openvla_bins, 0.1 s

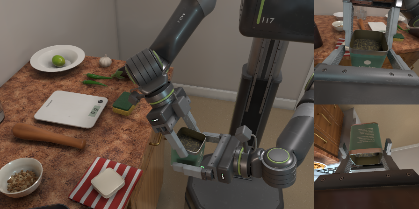R 75 88 711, 50 81 32, 47 -56 69, 68. L 75 113 729, -86 -9 51, 47 -56 69, 104. Camera 705, 1 -78 -63

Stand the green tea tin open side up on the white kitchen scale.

126 127 129 128 128 128 130 128 128 128 128 128 128 240
